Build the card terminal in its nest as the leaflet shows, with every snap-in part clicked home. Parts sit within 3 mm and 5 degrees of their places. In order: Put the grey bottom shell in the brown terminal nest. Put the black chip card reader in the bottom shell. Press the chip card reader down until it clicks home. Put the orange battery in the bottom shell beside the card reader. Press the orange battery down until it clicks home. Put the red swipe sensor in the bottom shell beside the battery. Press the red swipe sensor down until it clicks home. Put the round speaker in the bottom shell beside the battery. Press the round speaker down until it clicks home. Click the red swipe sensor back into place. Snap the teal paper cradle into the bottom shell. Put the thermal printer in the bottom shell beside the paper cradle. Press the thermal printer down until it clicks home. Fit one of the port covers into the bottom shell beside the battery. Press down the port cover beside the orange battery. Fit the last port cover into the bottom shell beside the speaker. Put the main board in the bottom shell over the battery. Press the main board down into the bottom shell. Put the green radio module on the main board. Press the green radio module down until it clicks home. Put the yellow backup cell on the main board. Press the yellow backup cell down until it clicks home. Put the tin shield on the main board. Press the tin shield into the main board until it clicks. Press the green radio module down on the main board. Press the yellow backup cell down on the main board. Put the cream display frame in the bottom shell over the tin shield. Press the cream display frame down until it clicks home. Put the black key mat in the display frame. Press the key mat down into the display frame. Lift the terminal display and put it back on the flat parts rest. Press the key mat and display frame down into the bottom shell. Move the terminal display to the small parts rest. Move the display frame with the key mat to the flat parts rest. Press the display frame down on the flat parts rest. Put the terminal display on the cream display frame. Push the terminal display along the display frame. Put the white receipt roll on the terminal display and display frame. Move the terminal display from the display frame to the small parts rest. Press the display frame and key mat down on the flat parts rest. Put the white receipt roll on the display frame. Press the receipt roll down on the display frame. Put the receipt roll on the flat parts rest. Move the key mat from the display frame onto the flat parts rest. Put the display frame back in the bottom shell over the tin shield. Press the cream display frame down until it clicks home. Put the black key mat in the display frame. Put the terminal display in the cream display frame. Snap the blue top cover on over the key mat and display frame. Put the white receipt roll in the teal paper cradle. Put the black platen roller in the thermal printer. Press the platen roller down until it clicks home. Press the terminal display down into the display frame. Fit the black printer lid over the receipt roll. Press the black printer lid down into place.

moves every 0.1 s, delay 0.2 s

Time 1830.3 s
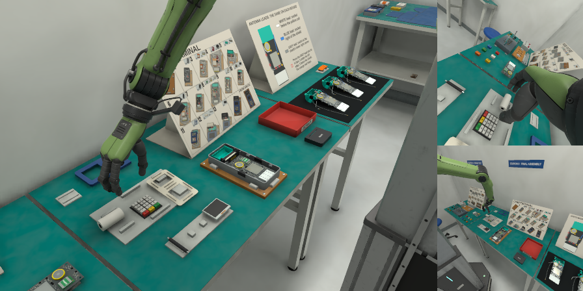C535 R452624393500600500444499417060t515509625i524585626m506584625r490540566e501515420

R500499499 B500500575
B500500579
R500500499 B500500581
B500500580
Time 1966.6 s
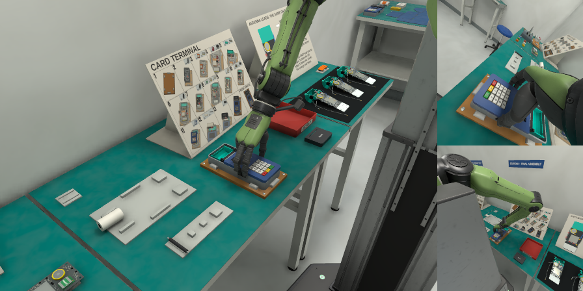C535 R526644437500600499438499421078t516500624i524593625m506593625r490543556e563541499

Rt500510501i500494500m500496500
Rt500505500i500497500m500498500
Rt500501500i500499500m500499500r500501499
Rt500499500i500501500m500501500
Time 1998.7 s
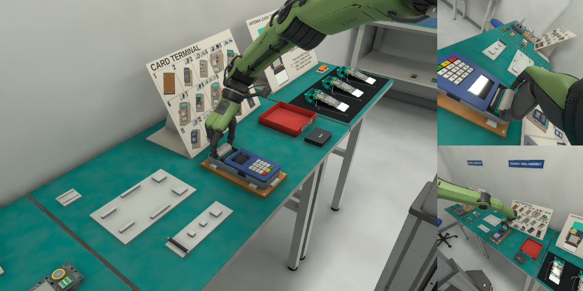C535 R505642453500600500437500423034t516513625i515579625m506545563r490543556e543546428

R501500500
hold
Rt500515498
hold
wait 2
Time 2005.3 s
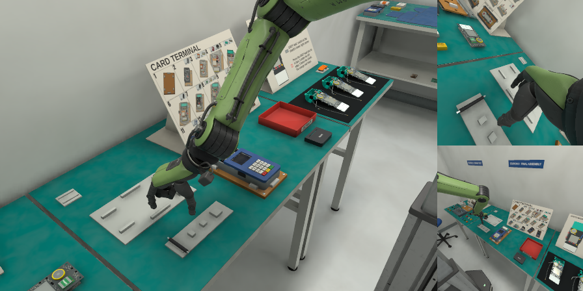C535 R475641387500600500403501523052t515500625i515593626m506543574r490540566e534541423

R505496482502517500500
R507497483501517499500
R507498482499516499500
R506500485498513499500
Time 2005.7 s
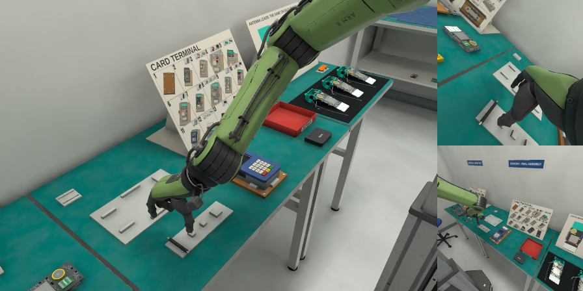C535 R475641378499600502411498546052t515500625i515593626m506543574r490540566e538553417

R504501488497509500500
R503501493498505500500
hold
hold
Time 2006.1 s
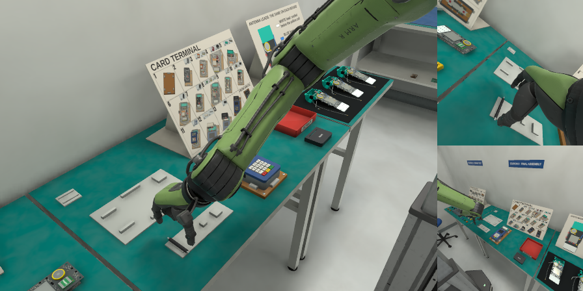C535 R477641372499600500422499562052t515500625i515593626m506543574r490540566e541561411

hold
hold
hold
R500501501
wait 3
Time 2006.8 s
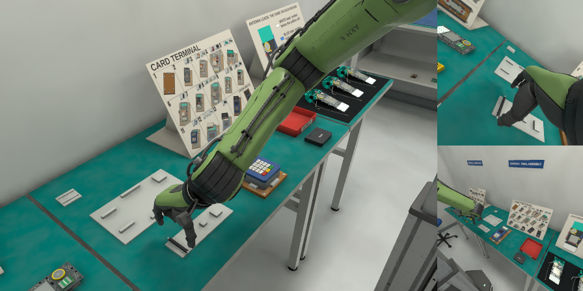C535 R477641371499600499423500563052t515500625i515593626m506543574r490540566e541561410

R500502500
R500508500e500507500
R500514500e500514500
R501515500e500516500
R501509500
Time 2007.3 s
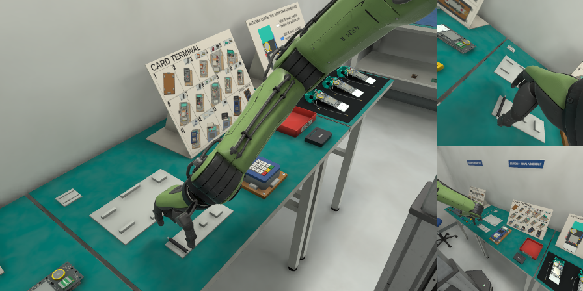C535 R477642372500600499423500563052t515500625i515593626m506543574r490540566e541562410

hold
R500499499
hold
hold
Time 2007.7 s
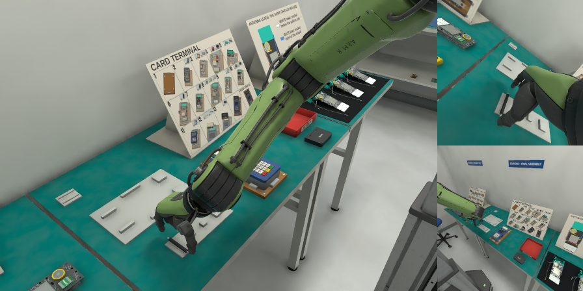C535 R477647372500600499423500563052t515500625i515593626m506543574r490540566e541567410

hold
hold
hold
hold
hold
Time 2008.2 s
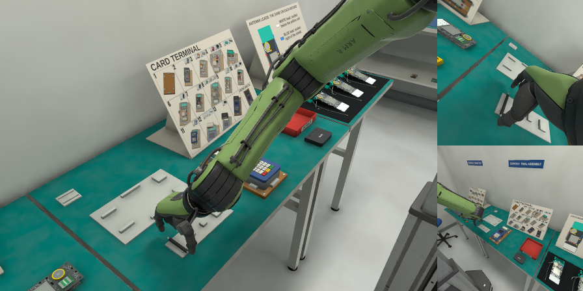C535 R477646371500600499423500563052t515500625i515593626m506543574r490540566e541567410

hold
R501501500
R502502501
R502502501500500500500
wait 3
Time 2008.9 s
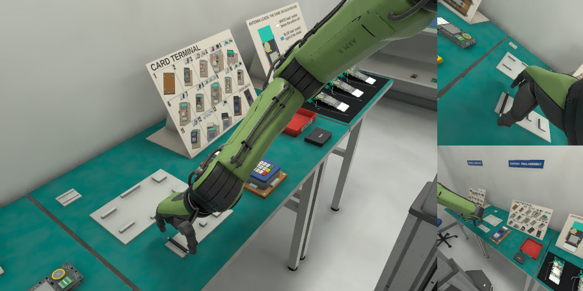C535 R478647372500600499423501563052t515500625i515593626m506543574r490540566e541567410

hold
R501501499
R501502499e500503500
R500503500
R500504500
R500504500e500505500
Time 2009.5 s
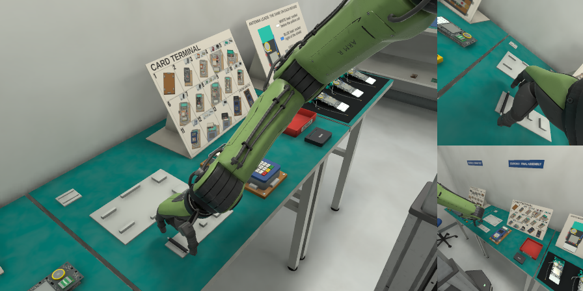C535 R478648372500600499423500563052t515500625i515593626m506543574r490540566e542567410

R500505500
R500505500
R500504499e500504499
R500504499
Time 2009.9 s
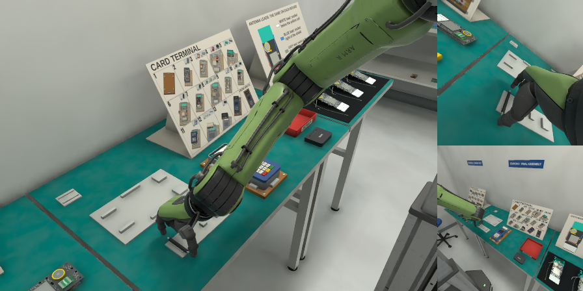C535 R478650372500600499423501563052t515500625i515593626m506543574r490540566e541569410

R501503500
R500502500
Re500502500
hold
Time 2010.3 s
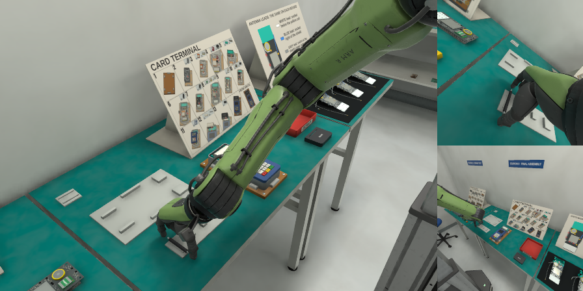C535 R478651372500600499423501563052t515500625i515593626m506543574r490540566e542570410

hold
hold
hold
hold
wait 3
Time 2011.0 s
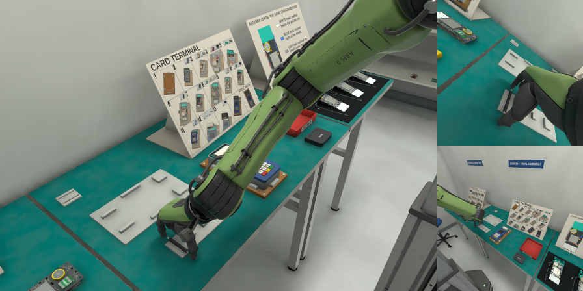C535 R478651372500600499423500563052t515500625i515593626m506543574r490540566e541571410

hold
R501501500
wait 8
Rt500502500i500496500
Rt500510500i500489500
hold
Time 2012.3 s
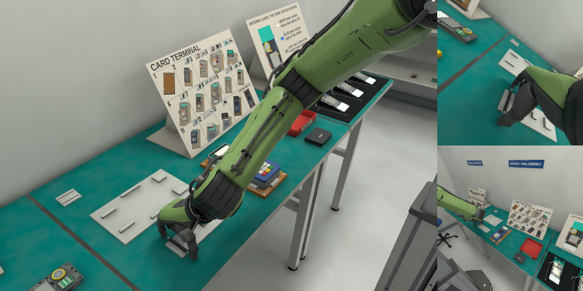C535 R478652372500600499423501563052t515501625i515593626m506543574r490540566e542571410

Rt500507500i500496500
Rt500499500
Rt500503500i501493500m500500498r500500498
Rt500508500i501489500m500500497r500500497
Ri501490500m500500497r500500497
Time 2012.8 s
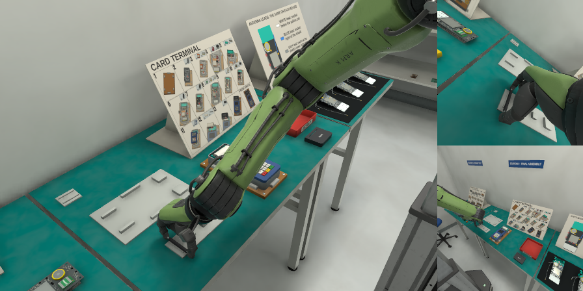C535 R478652372500600499423501563042t515507625i515586625m506543574r490540566e542571410

Rt501510499i501490499m500500497r500500497
Rm500500497r500500497
Rt501510500m500500497r500500497
Rm500500497r500500497
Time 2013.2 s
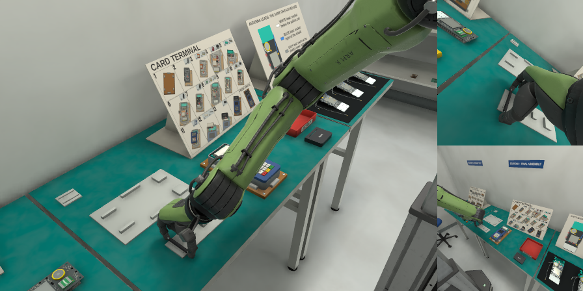C535 R478651372500600499423501563041t515507625i515583626m506543570r490540563e542571410

hold
Ri500491500m500500497r500501497
hold
hold
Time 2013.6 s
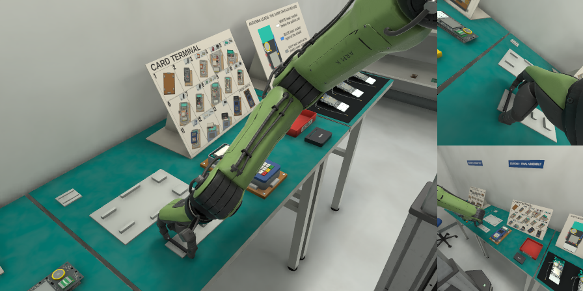C535 R478652372500600499423501563041t515507625i515583625m506543567r490540559e542571410

Rm500501498r500501499
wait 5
R500499500
R500497500
R500496499e500497499
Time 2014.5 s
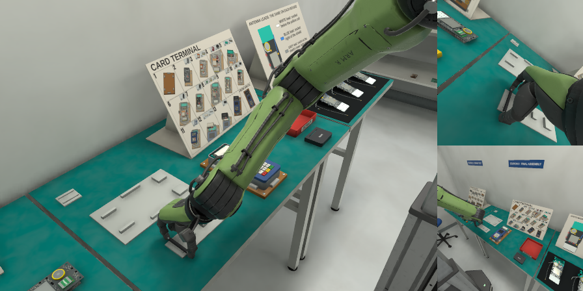C535 R478651372500600499423501563042t515507625i515583626m506544563r490542556e542571410

R500496499
R500496500e500496499
R500496500
R500496500e501496499
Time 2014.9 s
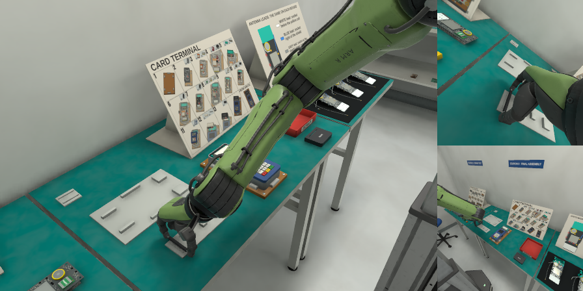C535 R478650372500600499423500563042t515507625i515583626m506544563r490542556e541570410

hold
R500498500
hold
hold
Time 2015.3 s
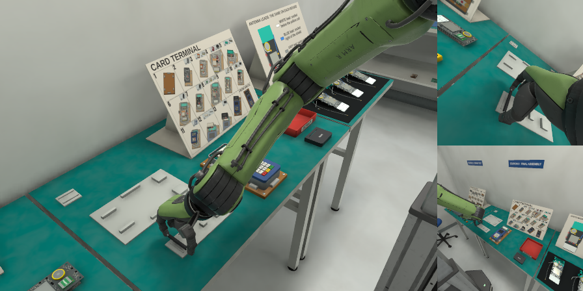C535 R478649372500600499423500563042t515507625i515583626m506544563r490542556e541569410

hold
R500498500e501498499
R500492500e501492499
R500484500e500484499
R500476500e500478501
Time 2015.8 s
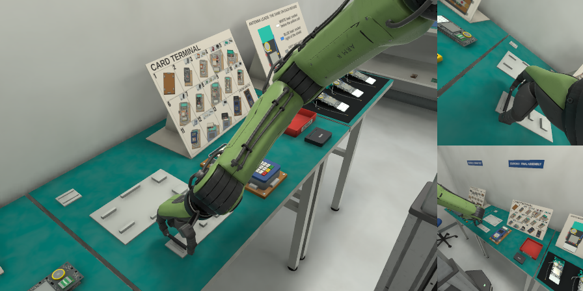C535 R478648372500600499423500563042t515507625i515583626m506544563r490542556e541568411

R500473500e499475501
R500473500e499475501
R500478500e500478499
R500486500e501484498
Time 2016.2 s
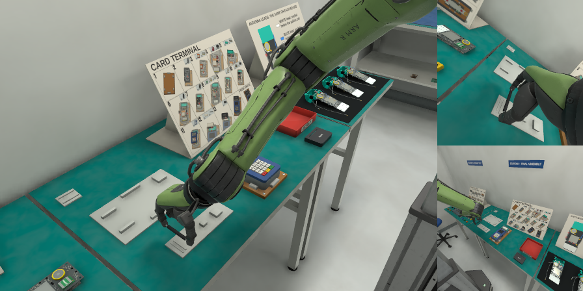C535 R478640372499600499423500563042t515507625i515583626m506544563r490542556e541560411

Rt499510500m500501500r500501500
hold
hold
hold
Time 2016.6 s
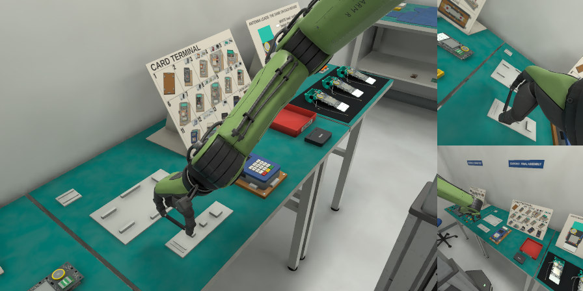C535 R478633372500600499423500563042t515507625i515583626m506545563r490543556e541553410

hold
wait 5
R501499500
R501498501500499500500t502510500
R501497502501498500500
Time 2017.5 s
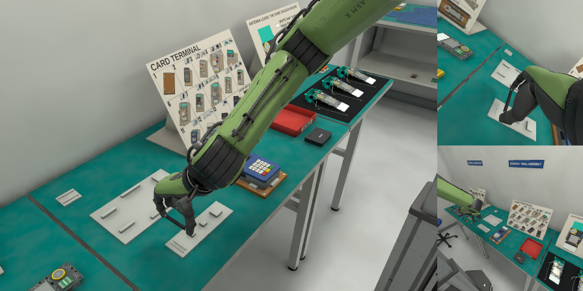C535 R478633372500600499423500563042t514507625i515583626m506545563r490543556e541553410

R501496503501497500500
R500494504501496500500
R500493506501494501500
R500492510501492501500
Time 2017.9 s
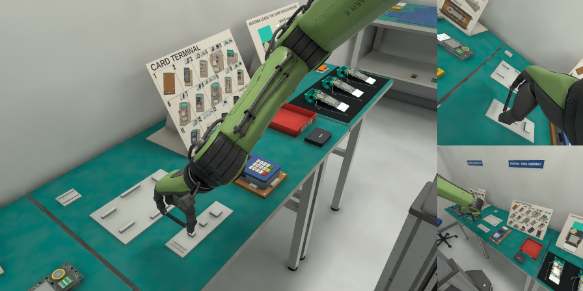C535 R478632373499600500421500561042t515507625i515583626m506545563r490543556e541552412

R500492515501489501500
R500494517501488501500
R499496516500487500500
R500498516499487499500t499510499
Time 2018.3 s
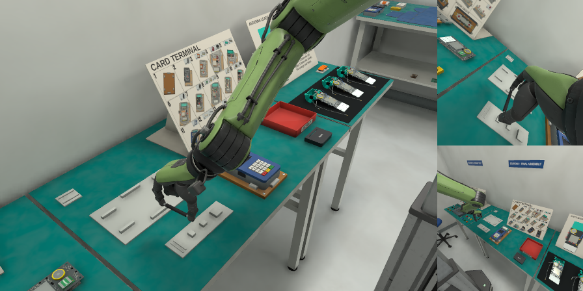C535 R478629377498600502413497550042t516507625i515583626m506545563r490543556e539544418

R501500517499487498500
R503502518499488497500
R504503519499488496500
R505503520500489495500
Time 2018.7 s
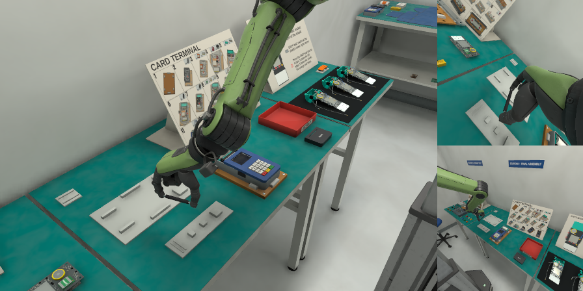C535 R479628384500600500406499533042t514507624i515584626m506545563r490543556e534531424

R505503520501489495500
R506503521502489494500t501509500
R507503521503489494500
R508503521504490494500
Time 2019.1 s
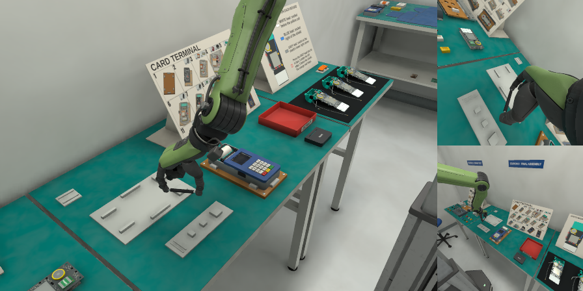C535 R481630393507600501402506517042t514507624i515584626m506545563r490543556e528521426

R509503521505490495500
R509504521504489495500
R508505520502489495500
R507505519500489494500
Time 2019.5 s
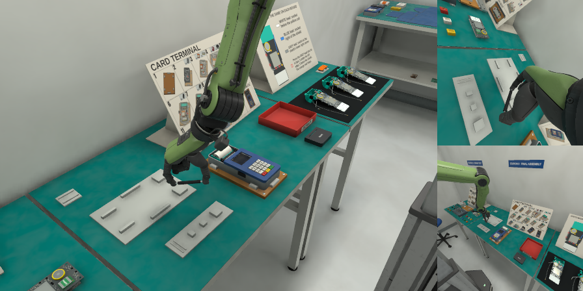C535 R485631402514599509401514503042t515507624i515584626m506545563r490543556e525516426

R507505517498489495500
R506505517497489495500
R506504516496490496500
R506502515495490496500
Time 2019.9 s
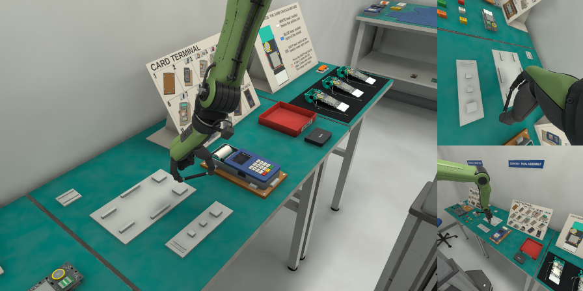C535 R488634410520597511403522487042t515507624i515584626m506545563r490543556e525514426

R507501515494490497500
R507500515493490497500
R508499514493491498500
R508499514494491498500
